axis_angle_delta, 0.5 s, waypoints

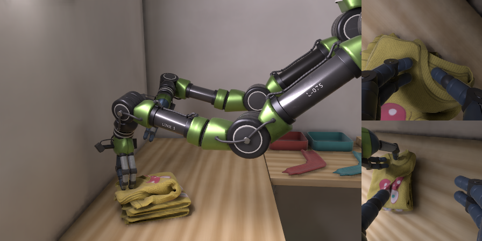R 727 -10 171, 18 58 -80, 48 -76 -44, 89, tips 0 -54 146, 12 52 147, -12 53 147. L 731 190 70, -10 23 -97, 72 -66 -22, 25, tips 0 22 146, 12 -20 147, -12 -20 147. Base. Camera 283 991 467, 31 -92 -23, -95 -31 -3

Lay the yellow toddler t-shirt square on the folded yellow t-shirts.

right position: 0.0 0.0 0.0; thumb: 0.0 0.0 0.0; index: 0.0 0.0 0.0; middle: 0.0 0.0 0.0
left position: 0.0 0.0 -0.7; rotation: -0.04 -1.00 -0.07 0.1; gripper: 2.4; thumb: 0.0 -0.3 0.0; index: 0.0 0.2 0.0; middle: 0.0 0.2 0.0
base: 0.0 0.0 0.0
